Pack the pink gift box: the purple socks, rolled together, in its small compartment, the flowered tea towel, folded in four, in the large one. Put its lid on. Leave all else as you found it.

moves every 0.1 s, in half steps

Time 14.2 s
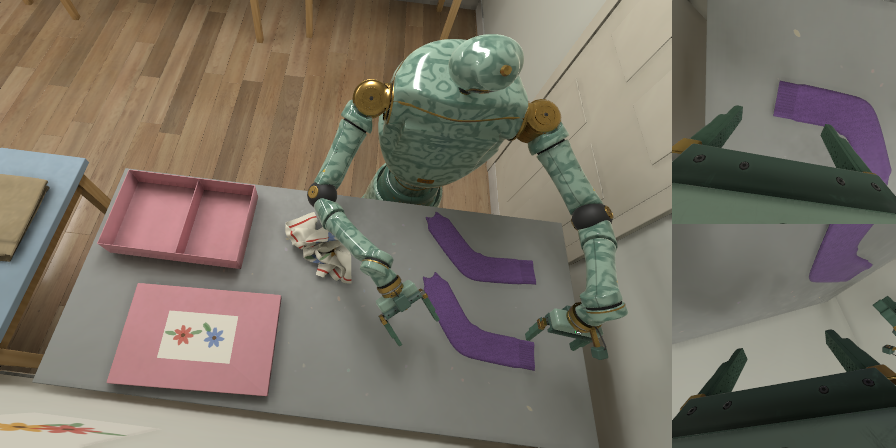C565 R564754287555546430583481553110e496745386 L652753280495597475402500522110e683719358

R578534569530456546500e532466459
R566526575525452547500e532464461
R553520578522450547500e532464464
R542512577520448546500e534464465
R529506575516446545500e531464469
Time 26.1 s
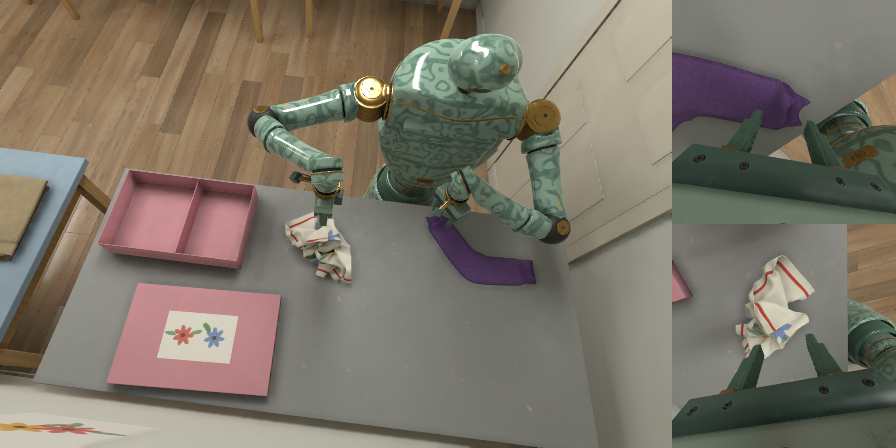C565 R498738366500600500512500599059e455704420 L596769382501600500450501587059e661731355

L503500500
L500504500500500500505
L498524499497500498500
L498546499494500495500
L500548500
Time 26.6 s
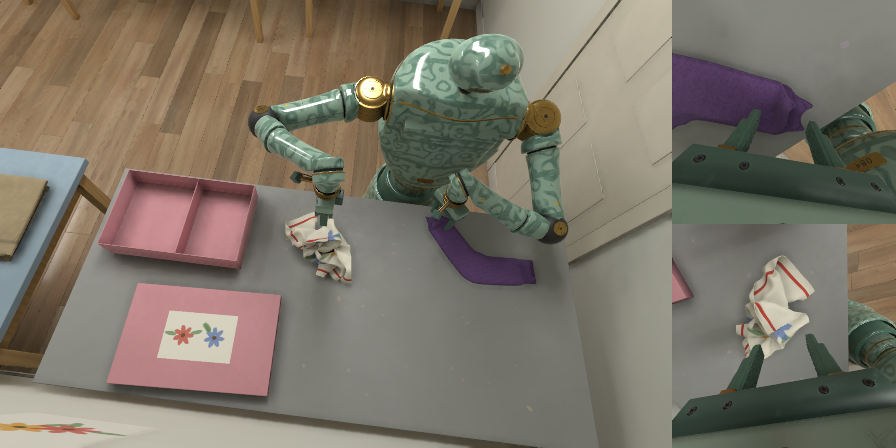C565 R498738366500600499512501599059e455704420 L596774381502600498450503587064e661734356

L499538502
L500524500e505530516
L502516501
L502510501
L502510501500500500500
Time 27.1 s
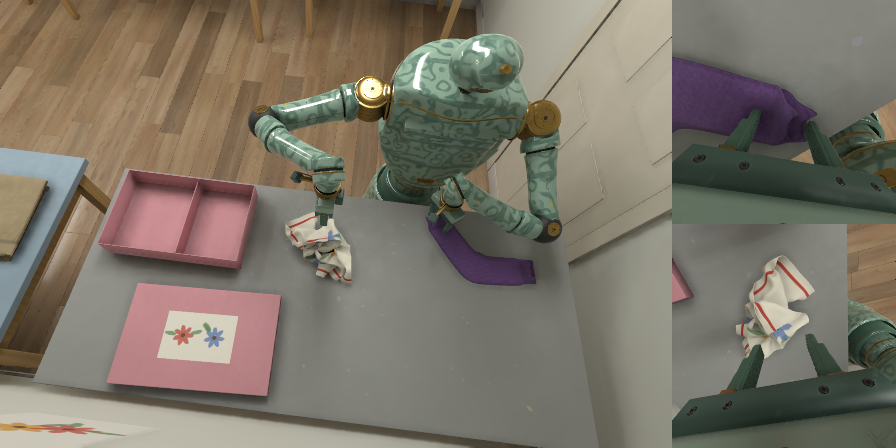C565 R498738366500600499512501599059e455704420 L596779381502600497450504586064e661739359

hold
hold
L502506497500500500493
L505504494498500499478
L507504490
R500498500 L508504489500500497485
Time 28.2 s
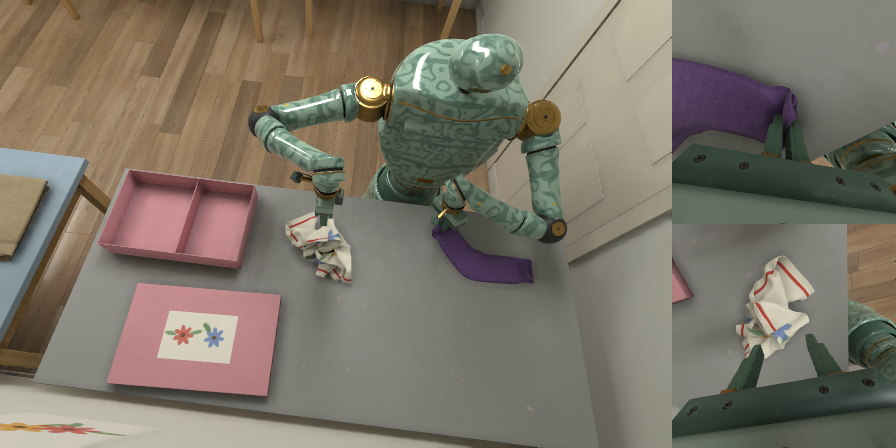C565 R498738366500600499512501599059e455704420 L599779376507599489451513586006e662736357

L506502492491500496500
L504502495494500495500
hold
hold
L504482498529500517500e552532527
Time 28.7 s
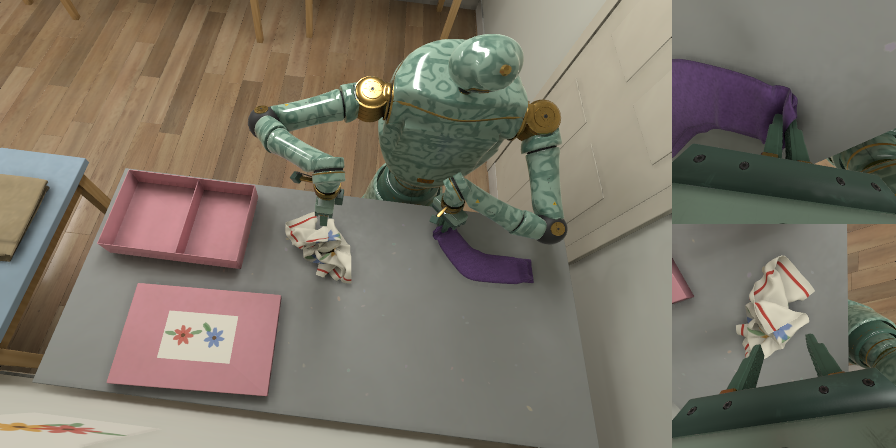C565 R498738366500600499512501599059e455704420 L599779376508599487451516586006e661734356

L506464495559500535500e590550551
L511462488573500543500e595554563
L509470484574500544500e573544559
L513484477574498544500e554540554
L519496469570498543500e535536547
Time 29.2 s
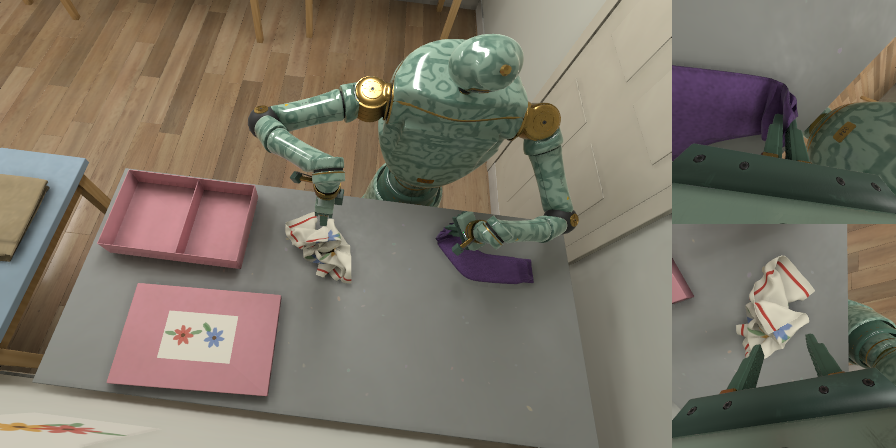C565 R498738366500600499512501599059e455704420 L602772371473583549458445572006e680745369

L521512469556498535490
L518522473537498524510
L511518483520500513504
L504510491510500507504
L502502497503500502500
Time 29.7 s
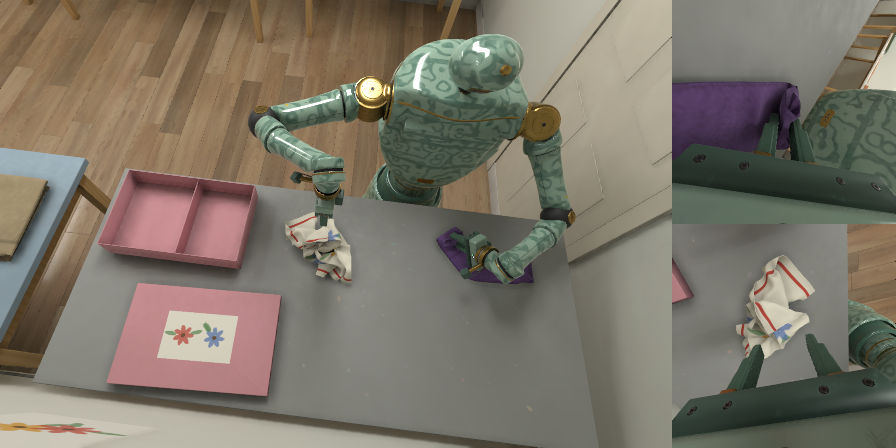C565 R498738366500600499512501599059e455704420 L605775366461562568469422554019e682750375

L504496495
L512480481
L517462471495500496505
L517460475478500486500
L510470487457500474507
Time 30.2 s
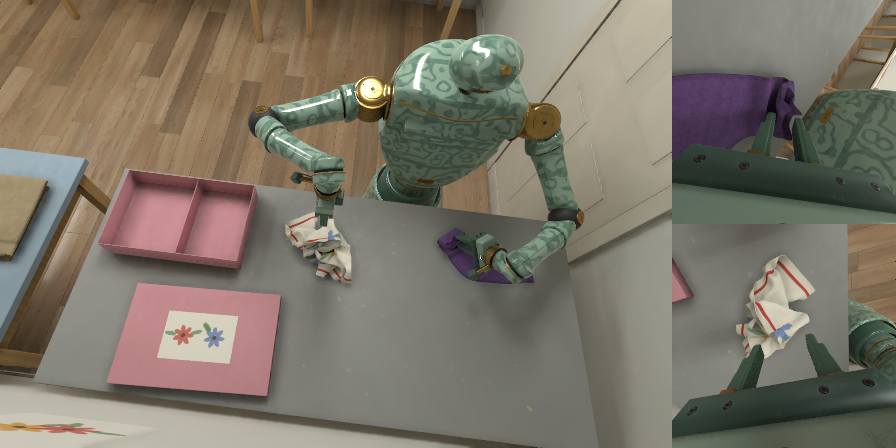C565 R498738366500600500512501599059e455704420 L608769361465572561464430562032e684744371

L500478500440500464500e501464476
L493480510432498458506e487458465
L486482522427498457500e469446451
L479482534427500457506e441426435
L468484551429500458500e394400421
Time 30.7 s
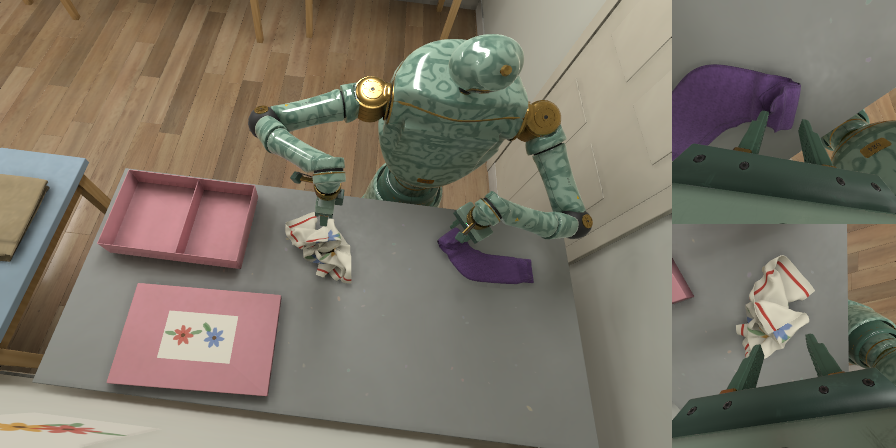C565 R498738366500600500512500599059e455704419 L605764366498600503449496586044e678731360

L465486559435498460500e354378424
L480492540457498474500
hold
hold
L502500501
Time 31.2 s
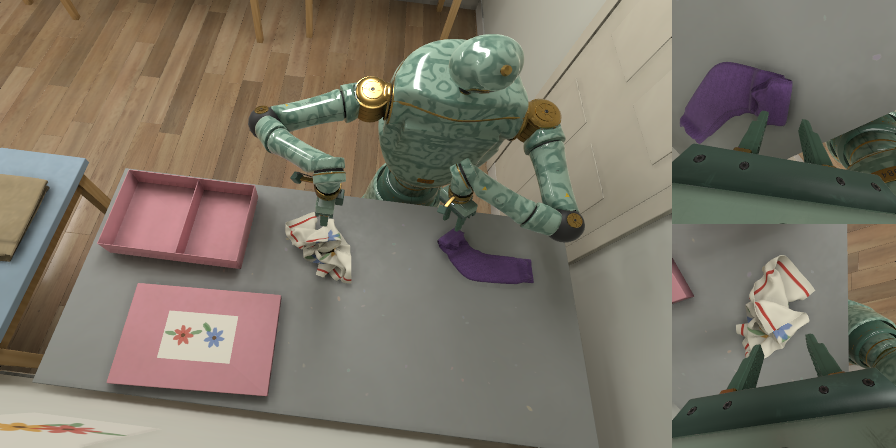C565 R498738366500600500512501599059e455704419 L602763373513597478450526583044e657713349

hold
L498504499498498499493
L506528479489492492500
L512552464480488487500
L509558472483490489500
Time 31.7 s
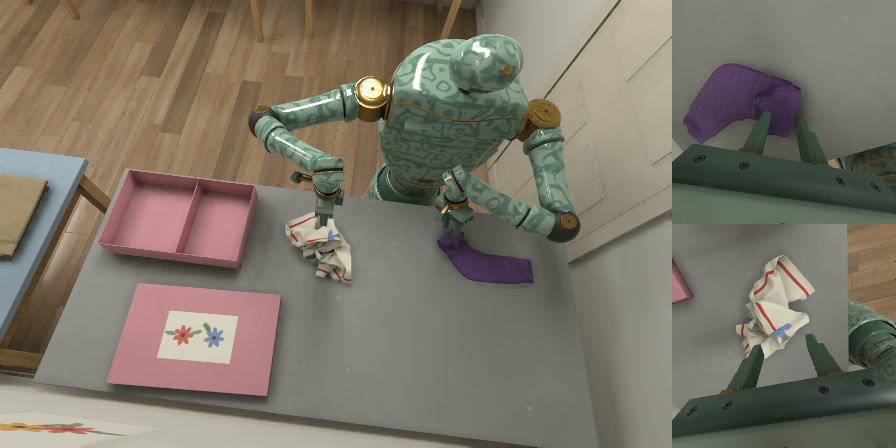C565 R498738366500600499512501599059e455704420 L603770368521593470448536577037e655714350

L504552488
L501536498
L503522500500500500492
L501510498
L502504497500500500490
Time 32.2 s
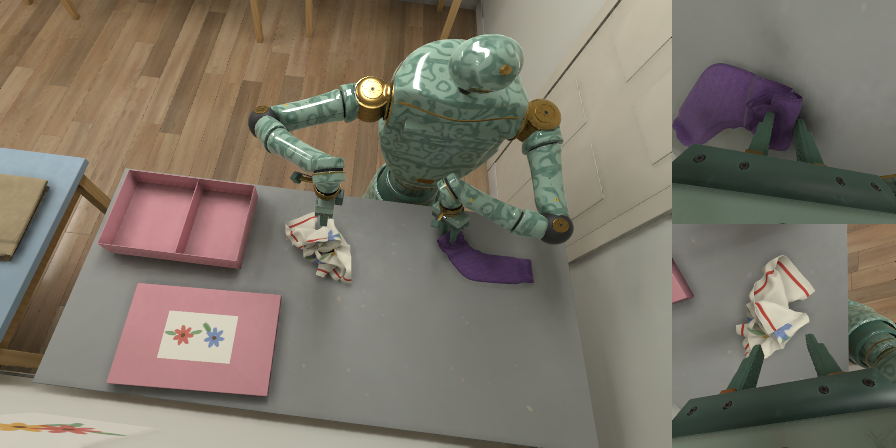C565 R498738366500600499512501599059e455704420 L603777367522593469447538576018e655721351

L505502494500500500490
L508504493500500500491
L508504493500500500491
L505502494500500500495
L504502495502500501495
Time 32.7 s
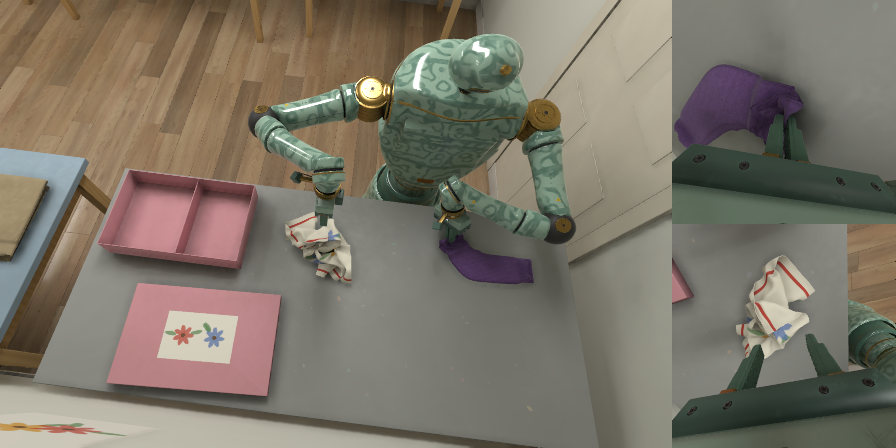C565 R498738366500600499512501599059e455704420 L604778365522593469447538576005e658722351

hold
L502502501500500500500
hold
L502502501500500500490
hold
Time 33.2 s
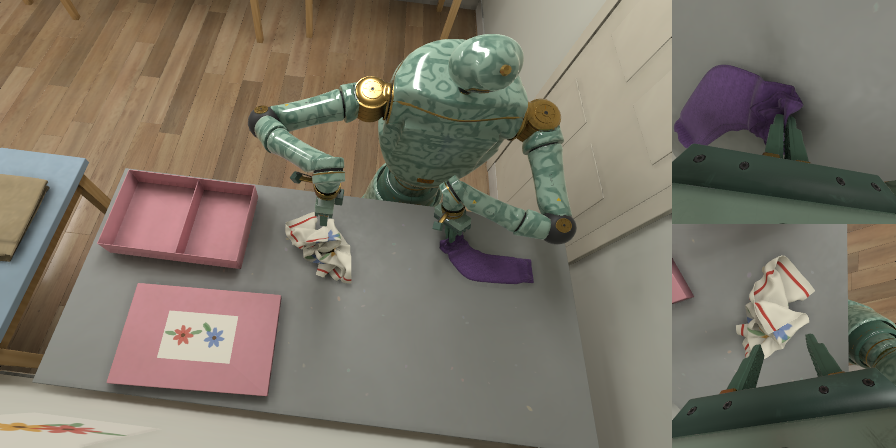C565 R498738366500600499512501599059e455704420 L604778365521593469447537576004e658722351

hold
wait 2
L493490512503500502500
L486478522510500507500
L491468516536502522500e559532518
L502462497562504540500e620568547
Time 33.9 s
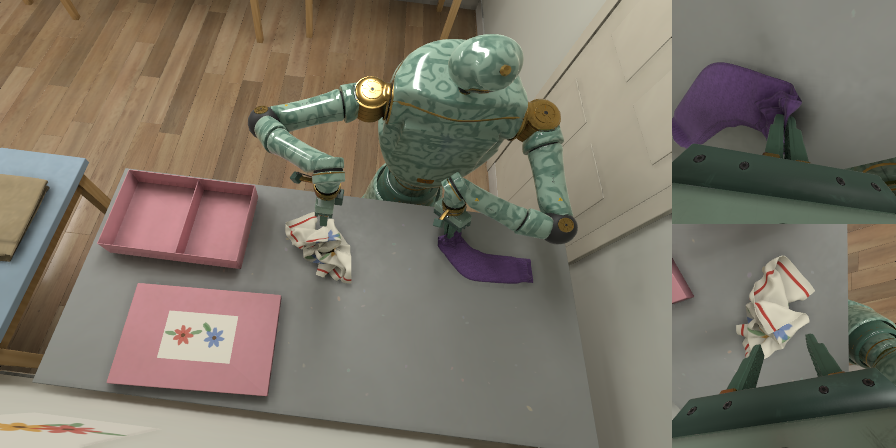C565 R498738366500600499512501599059e455704419 L602774368515597480445525580004e661723352

L517460481574502551500e634574565
L522462471573502553500e609556565
L524474465571504549500e575544557
L528486461566504545500
L529504459560504541500
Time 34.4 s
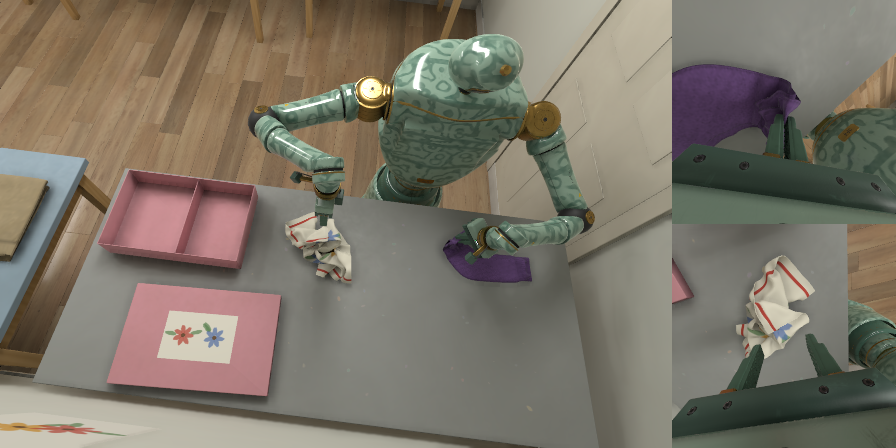C565 R498738366500600499512501599059e455704420 L607766361474587542453450573004e685736366

L528518461550502533500
L524532465533502523500
L522538471519502512509
L515534481511502506500
L510524487508502506513
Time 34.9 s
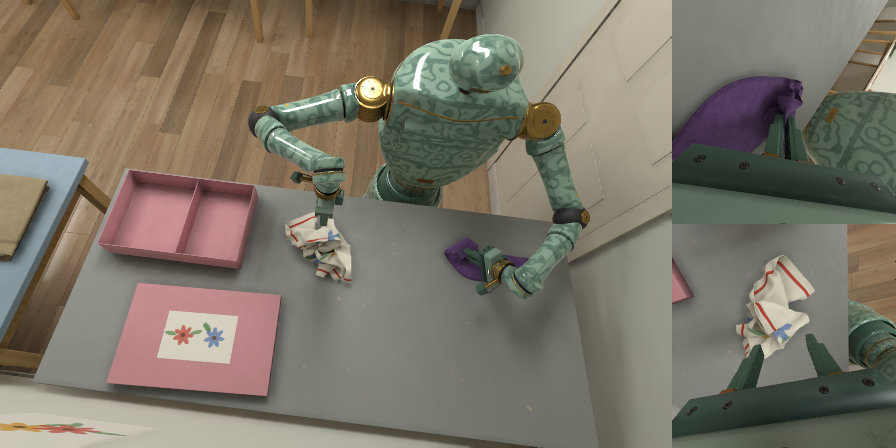C565 R498738366500600499512501599059e455704420 L613774352461565565467424555005e685741369

L505512494505500504500
L504500495500500500504
L508486489
L514474478497500498504
L515466477486498489500
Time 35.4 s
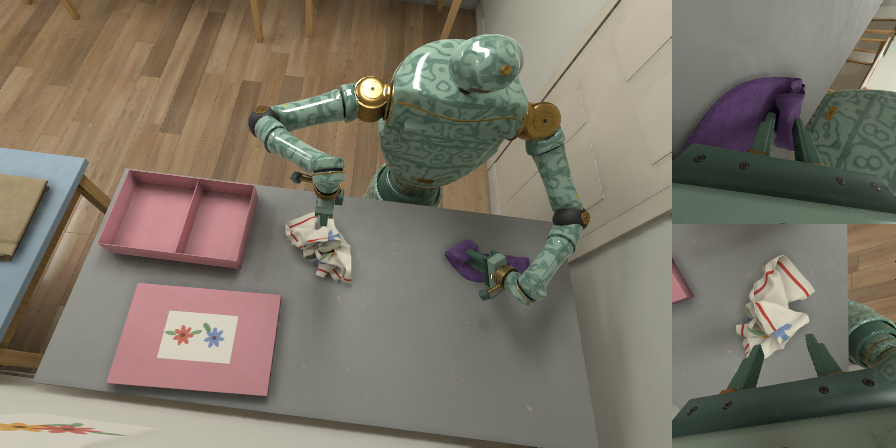C565 R498738366500600500512501599059e455704420 L615772349460563567468422554025e684739367

L513462480470498480506
L506470492449500468500e516472495
L498478503432500458507e510474493
L488482519424498452500e499468484
L480482533422496451506e480454467
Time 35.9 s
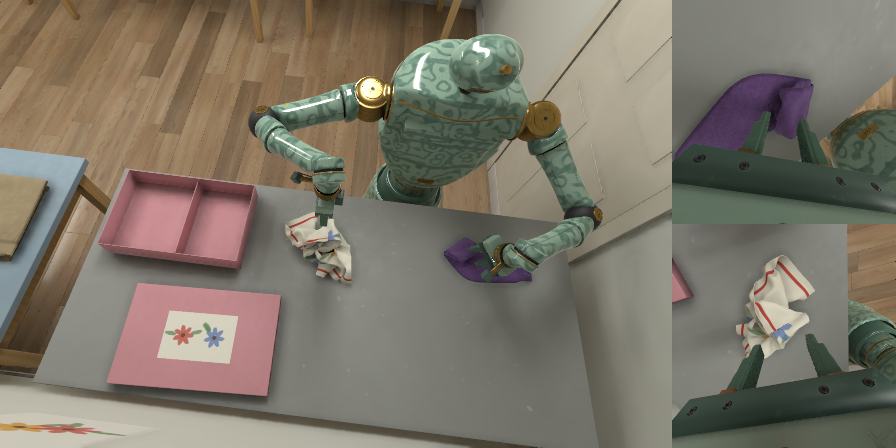C565 R498738366500600500512500599059e455704420 L616766348485595527450469581038e687731364

L467484550424498452500e443436446
L461486561428498455500e404416432
L474490543453498472500
hold
hold
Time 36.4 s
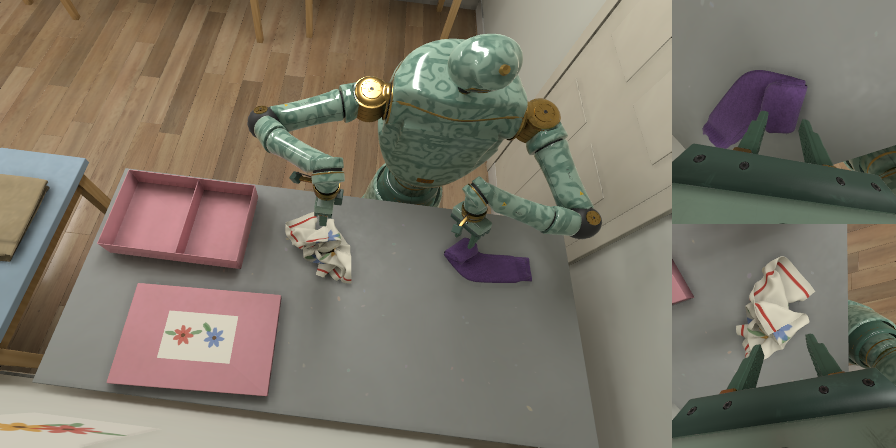C565 R498738366500600500512501599059e455704419 L609763358514596477448527581044e672716353

hold
L496530499490500493497
L491558496478502486497
L494566498484502488500
L498552499494500495500e490546510
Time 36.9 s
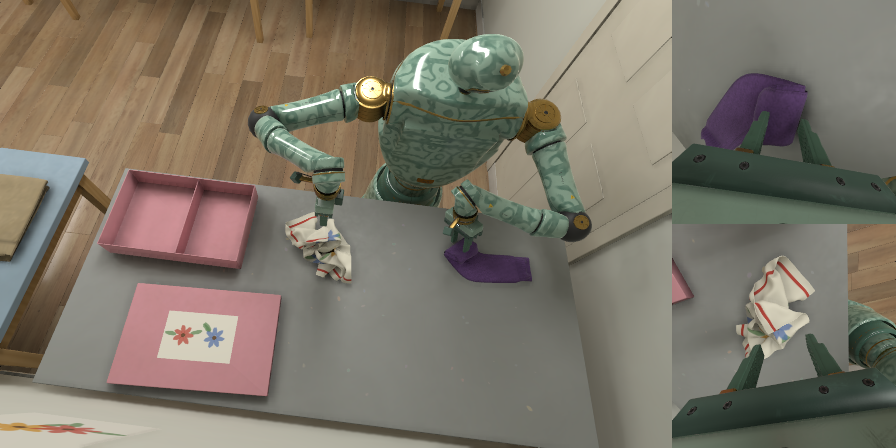C565 R498738366500600500512501599059e455704420 L608772357520593469450537579041e667720352

L502534501
L502516501500500500490
L502506497
L505504494500500500490
L506504492499500502490
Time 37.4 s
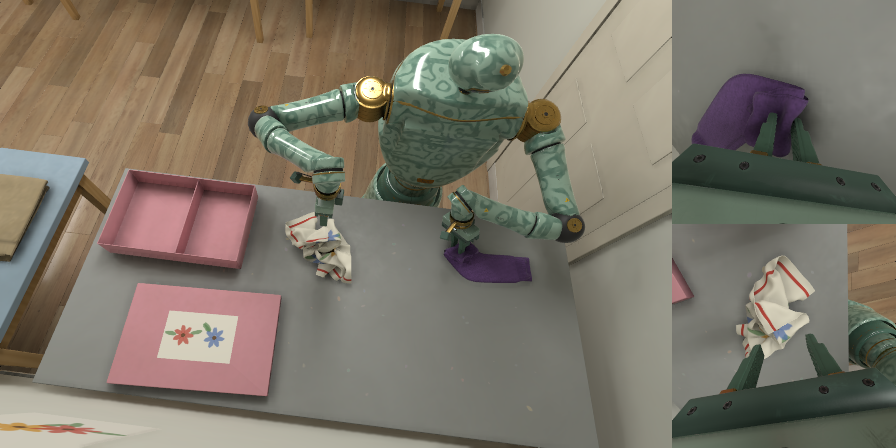C565 R498738366500600499512501599059e455704420 L609777356521593469451538578021e668726354

L507504490499500502490
L507504490500500500490
L506504492500500500494
L504502495500500500494
hold
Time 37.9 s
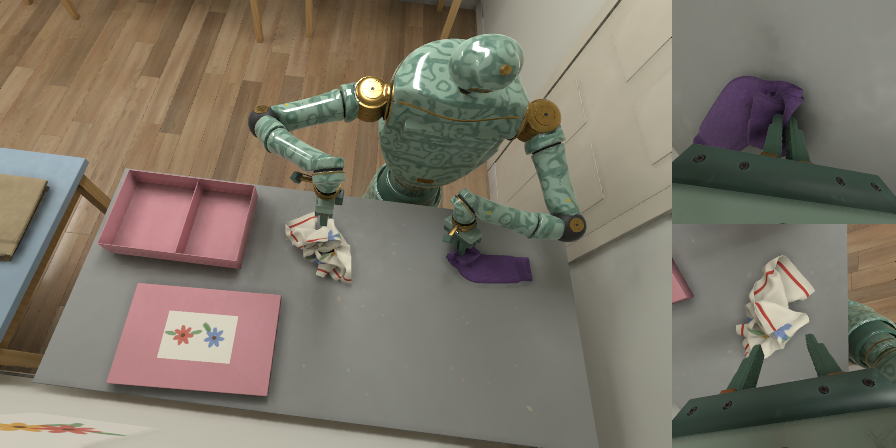C565 R498738366500600499512501599059e455704420 L610778354520593468450538578007e670727355

hold
hold
L505478496527484521500
L510456493551466542500e580508531
L515450487559456555500e596516548
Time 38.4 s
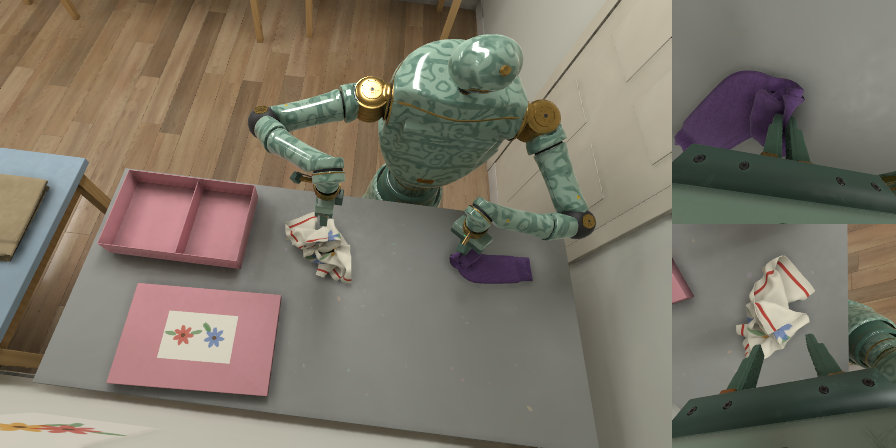C565 R498738366500600499512501599059e455704420 L612772353506600492434510575007e678727358

L518456486553454558500e592522558
L521464483549452560500e591526569
L526474479545450562500e588530580
L532488474533442563500
L537502471521434559500
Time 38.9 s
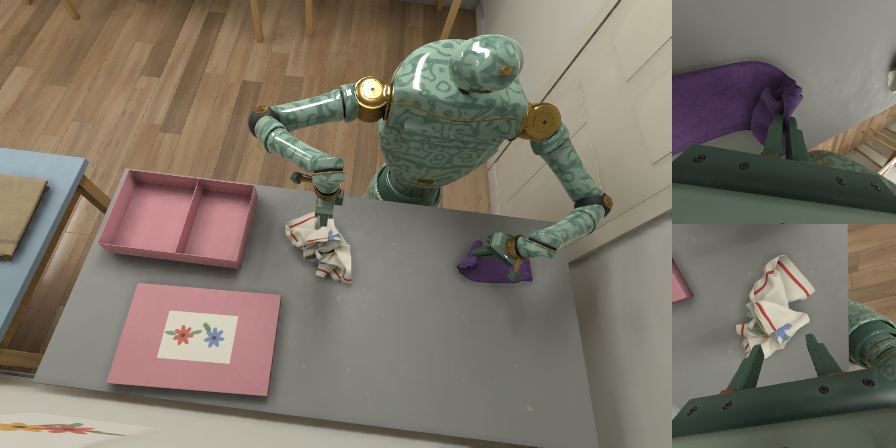C565 R498738366500600499512501599059e455704420 L618766348450585518421447531007e700734377

L539512472512434550500
L536520472508440542500
L531532476504452531500
L527538478501464521500
L519530485499474514500
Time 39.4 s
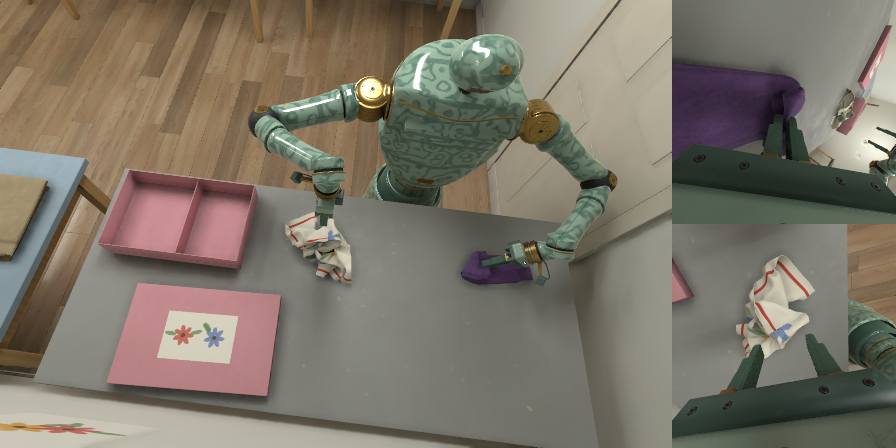C565 R498738366500600499512501599059e455704420 L626774342424565495435424495007e714737399

L513518490498480509514
L508506496499488504500
L506496499
L518478503
L531462506498502496506
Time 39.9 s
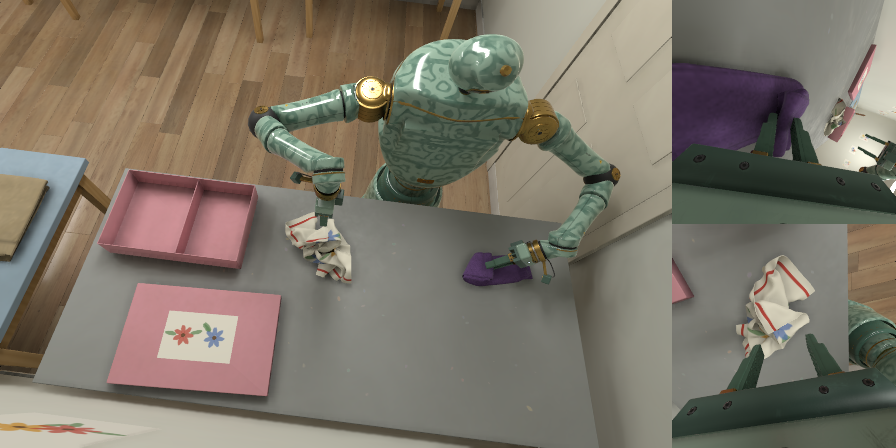C565 R498738366500600500512501599059e455704420 L629772341423563489438422491027e716735403

L528460509498508476500
L516470509498516453506
L501478508498522433500
L492484507498526420505
L479486504497526412500
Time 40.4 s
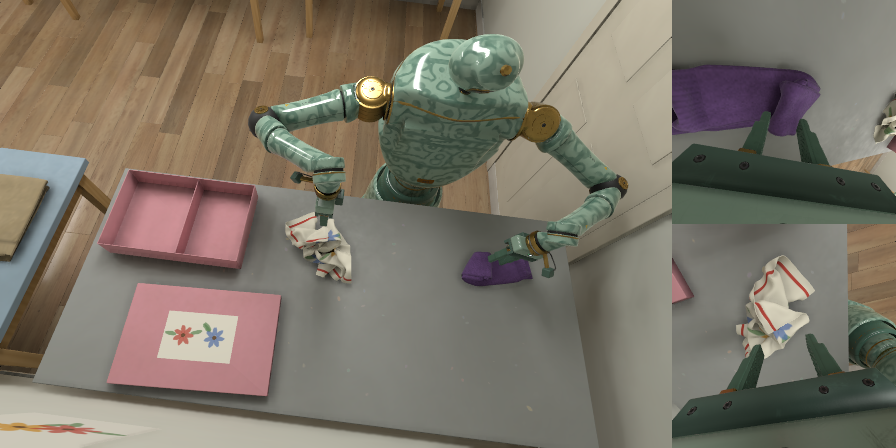C565 R498738366499600499512501599059e455704419 L632766343463593497407463506038e713729389

L463484502495528411506
L440484499492528411500
L430486499493528417500
L453488499494518445500
L484492498497506478500
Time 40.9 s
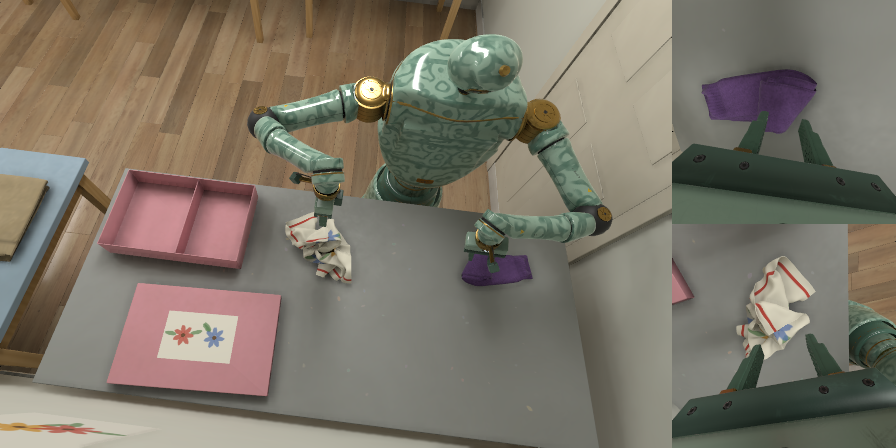C565 R498738366500600500512500599059e455704419 L619763343525597493407525526044e679714355

L502498501
hold
L499502502498506499500
L497522498496534489500
L498542496492560481500e481526498
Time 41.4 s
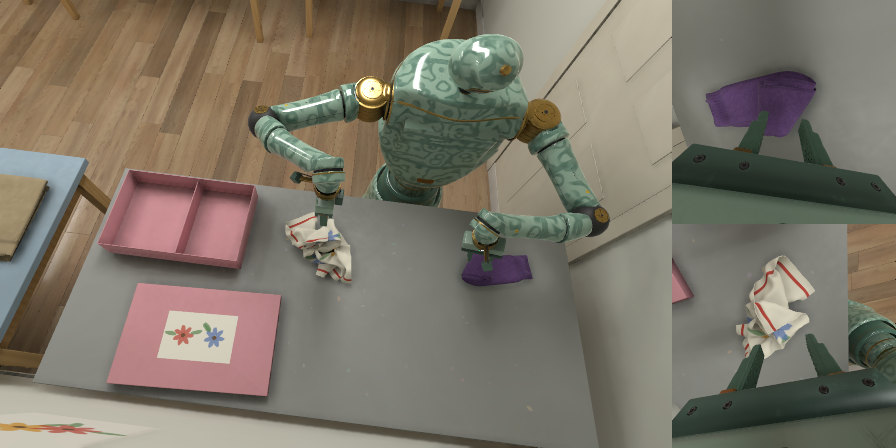C565 R498738366500600499512501599059e455704420 L619766342528595487413531539044e677715354

L498554496492554484500e486528502
L498552499494532491497
L501540498498514496497
L503528500498504499494
L504514498
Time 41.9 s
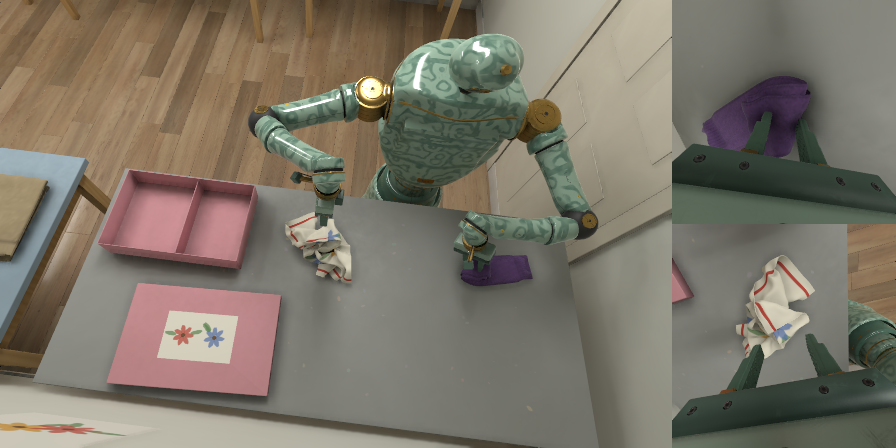C565 R498738366500600499512501599059e455704420 L619777342530593478425538555034e675722356

L505506496500500500490
L509504494500500500490
L512506494499500502490
L512506494499500502490
L509506494500500500492
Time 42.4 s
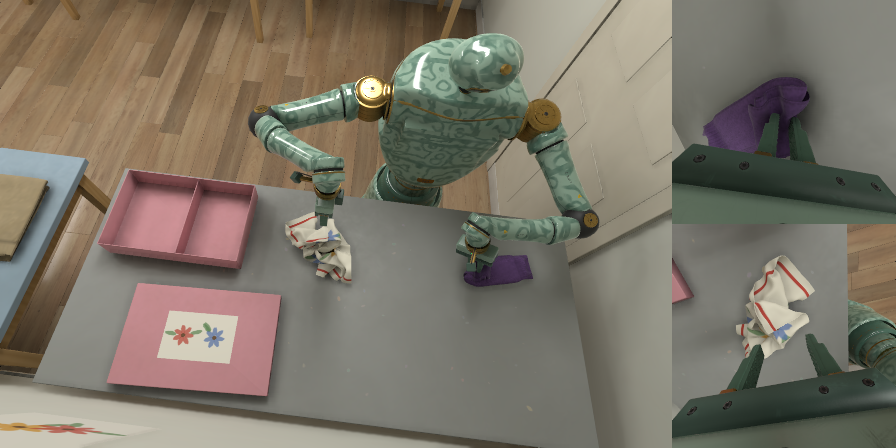C565 R498738366500600499512501599059e455704420 L621777340530593477425538555009e677724357

L506506495500500500492
hold
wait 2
L503506500
hold
L506494499511492516500
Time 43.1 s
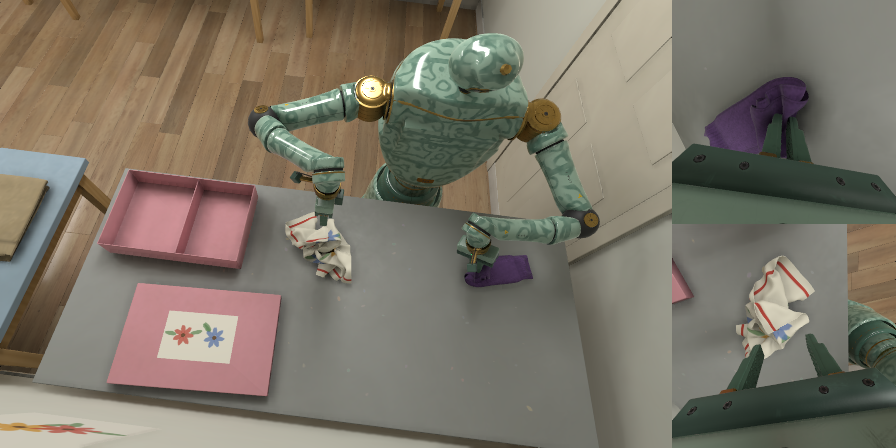C565 R498738366500600499512501599059e455704420 L621777340529593478425537555008e677724357

L511470498526478542500
L518456499537468564500e594514554
L524452501535464572500e601520572
L529460502530460576500
L534468501527458576500
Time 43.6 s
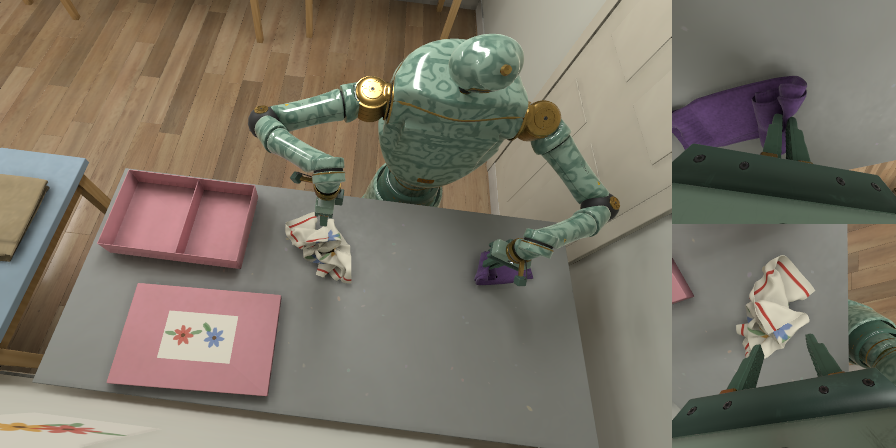C565 R498738366500600499512501599059e455704420 L627768340475596507409474531007e699727371

L543482500519454575500
L552498502511446568500
L554510501504446558500
L550520500499452544500
L543528500496460532500
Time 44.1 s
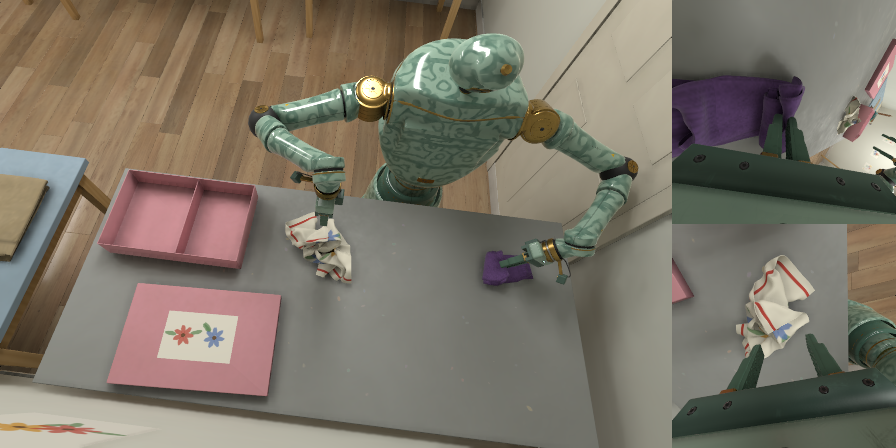C565 R498738366500600499512501599059e455704420 L639770340430571491430429491007e720723400

L536534500496470522500
L528528499496478515505
L517516501498484509500
L510506500499490504510
L504500501
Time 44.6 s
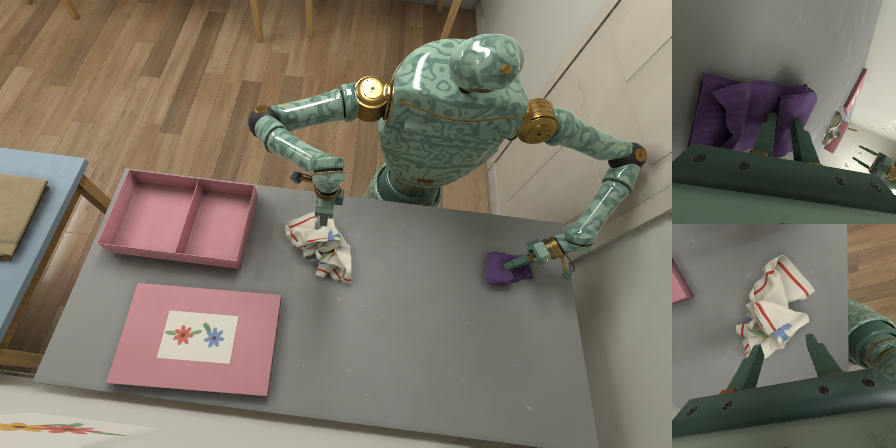C565 R498738366500600499512501599059e455704420 L644774340425563479439422482022e724716408

L512486504
L527466511
L530456513504502488506
L519464512510506464500
L505476506515508444508
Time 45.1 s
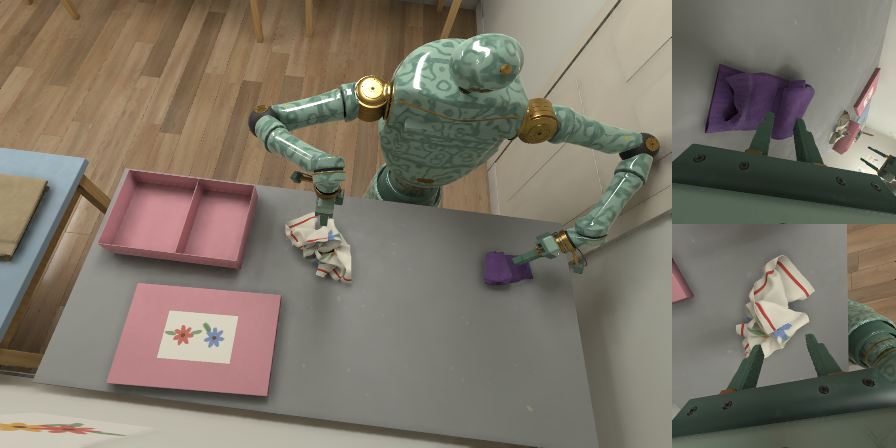C565 R498738366500600499512501599059e455704420 L649767343436575484427434481037e726707409

L497484500517506435500
L494488495515506431508
L479490491516508429500
L463488486517510425500
L464486485512508438500
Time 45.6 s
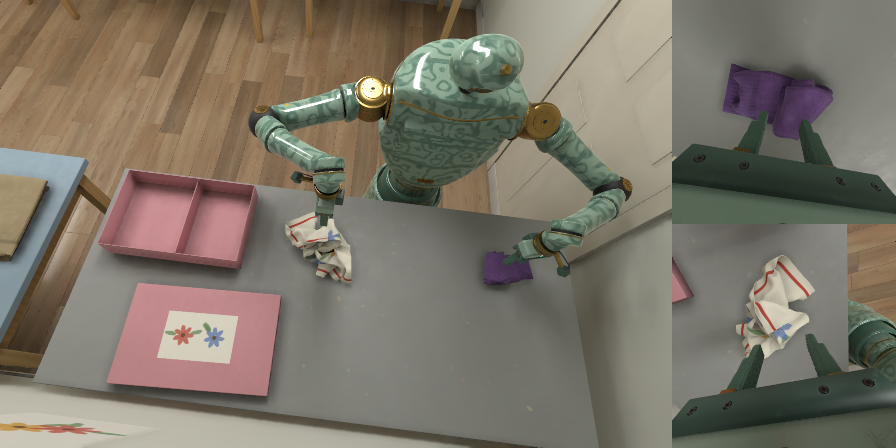C565 R498738366499600500512501599059e455704419 L644764341491600500402491483044e711725384

L480488490504506465500
hold
L502498501498500499500
hold
hold
